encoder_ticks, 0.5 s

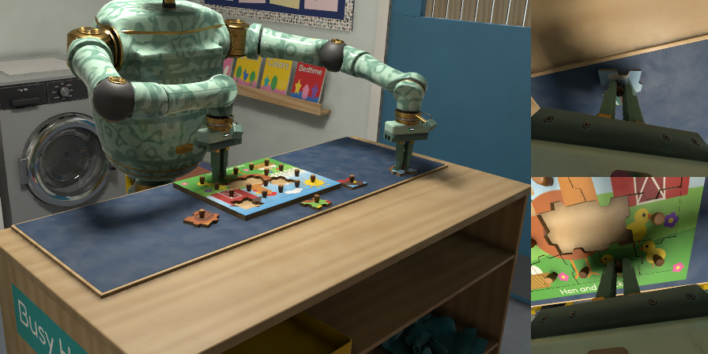R joints 90 25 -94 119 -136 105 60, 377 -57 37, -1 0 -100, 4 -100 0, 11. L joints 94 39 -95 50 -117 95 -43, 629 391 32, 0 0 -100, -44 -90 0, 12. Torso joints 265. Base. Camera 1515 -1016 560, -67 66 -34, 70 72 3
3071,2329,973,3404,504,3246,2730,11,3117,2493,966,2617,720,3128,1554,12,265,0,0,2048

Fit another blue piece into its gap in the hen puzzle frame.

3078,2329,978,3406,511,3251,2728,28,3176,2521,953,2702,705,3185,1587,0,265,0,0,2048
